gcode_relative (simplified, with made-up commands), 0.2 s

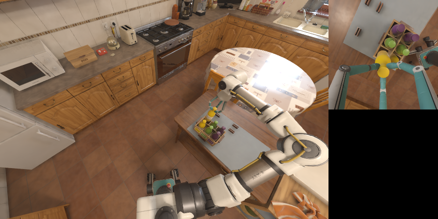R 538 -446 287, -1 2 -100, -56 83 2, 18, tips 0 -15 197, 13 8 198, -14 8 198. Base. Camera 141 -19 980, 54 -6 -84, -13 -99 -1

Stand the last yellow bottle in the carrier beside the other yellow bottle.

G91 G1 X-0.9 Y-0.6 Z-8.9 A0.0 B0.0 C0.0 S20.2
M100 (thumb) 0.0 -0.4 1.1
M100 (index) 1.4 -1.0 0.0
